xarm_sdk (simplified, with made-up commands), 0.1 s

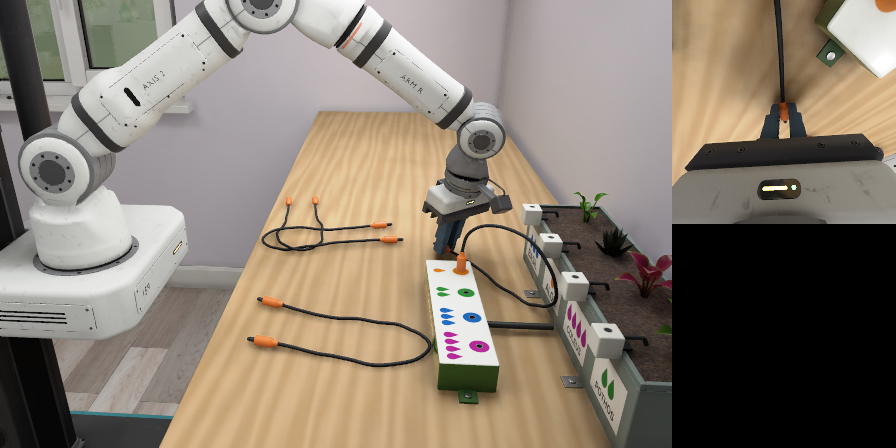R 665 87 22, -15 19 -97, -80 -60 0, 12. Base. Camera 544 -823 464, -7 91 -41, 100 8 0
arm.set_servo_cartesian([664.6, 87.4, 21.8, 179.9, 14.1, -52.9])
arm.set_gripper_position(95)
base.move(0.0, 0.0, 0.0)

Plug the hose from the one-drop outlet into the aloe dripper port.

arm.set_servo_cartesian([663.3, 76.8, 45.6, 179.5, 10.8, -53.5])
arm.set_gripper_position(0)
base.move(-0.1, 0.0, 0.0)
